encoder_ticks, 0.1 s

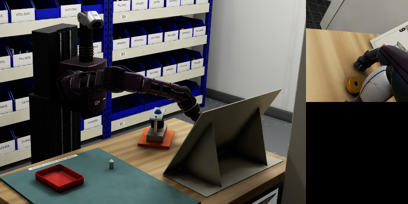R joints 113 27 -124 77 94 -42 37, 642 -104 12, 0 0 -100, 97 26 0, 64, tips 13 1 104, 20 77 105, 5 79 105, -8 34 55, -18 33 49. Torso joints 503. Base. Camera 1176 -1876 759, -37 87 -31, 91 40 4
3336,2358,637,2925,3114,1571,2473,64,13,1,104,20,77,105,5,79,105,-8,34,55,-18,33,49,503,0,0,2048

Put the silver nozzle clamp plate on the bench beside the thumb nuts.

3363,2367,658,2925,3138,1534,2449,62,13,1,104,20,77,105,5,78,105,-8,34,55,-18,33,50,503,0,0,2048
